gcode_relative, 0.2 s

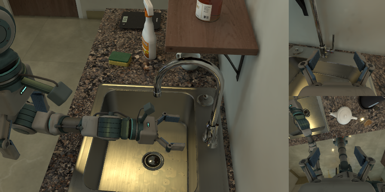R 445 77 1369, 0 0 -100, 0 -100 0, 96. L 693 380 1062, 93 30 -21, 31 -95 -1, 96. Camera 738 -196 1790, -19 68 -71, 97 24 -2

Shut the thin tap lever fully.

T1 G91 G1 X0.1 Y0.0 Z0.0
T2 G91 G1 X-28.8 Y-19.7 Z4.3
